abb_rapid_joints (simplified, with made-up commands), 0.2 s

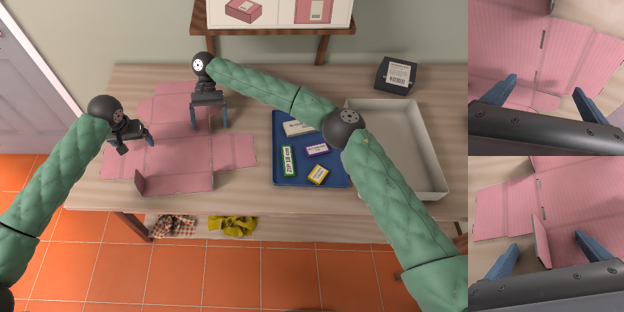R joints 87 8 -87 49 123 -112 62, 887 56 17, -65 18 -74, 25 97 2, 100. L joints 94 51 -88 93 91 -86 28, 867 317 59, 13 -8 -99, 26 97 -4, 100. Torso joints 452. Base. Camera 246 154 856, 50 -14 -86, -33 -94 -3
T_ROB_R: MoveAbsJ [87.4,8.1,-86.9,48.9,123.1,-111.9,62.0], v10, fine, tool0;
T_ROB_R: g_MoveTo 99.8;
T_ROB_L: MoveAbsJ [94.2,51.0,-88.3,93.4,90.7,-86.0,27.8], v10, fine, tool0;
T_ROB_L: g_MoveTo 100.0;
Set_torso [452.5];
Set_base [0.0,0.0,0.0];

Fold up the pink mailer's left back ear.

T_ROB_R: MoveAbsJ [87.2,7.9,-87.5,48.9,122.6,-111.7,62.6], v20, fine, tool0;
T_ROB_R: g_MoveTo 100.0;
T_ROB_L: MoveAbsJ [93.4,45.2,-88.7,83.3,92.9,-89.2,23.6], v300, fine, tool0;
Set_base [0.0,0.1,0.0];
